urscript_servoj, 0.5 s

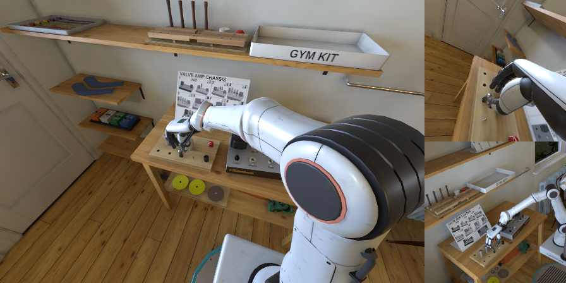R joints -43 13 110 42 30 -77, 440 490 101, 3 10 -99, 30 95 10, 28, tips 22 42 176, 34 91 178, 9 91 178, -14 57 94, -30 55 84. Torso joints 434. Base. Head 19 47. Camera 16 184 680, 64 22 -73, 32 -95 0
servoj([-0.7538, 0.2287, 1.9235, 0.7319, 0.5266, -1.3391])
rq_move(203)
set_thumb([0.022, 0.042, 0.176])
set_index([0.034, 0.091, 0.178])
set_middle([0.009, 0.091, 0.178])
set_ring([-0.014, 0.057, 0.094])
set_little([-0.030, 0.055, 0.084])
set_torso([0.434])
set_base([0.000, 0.000, 0.0000])
set_head([0.3294, 0.8240])

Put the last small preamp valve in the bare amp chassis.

servoj([-0.7521, 0.2559, 1.9388, 0.8104, 0.4973, -1.4109])
set_thumb([0.021, 0.042, 0.176])
set_head([0.3278, 0.8235])
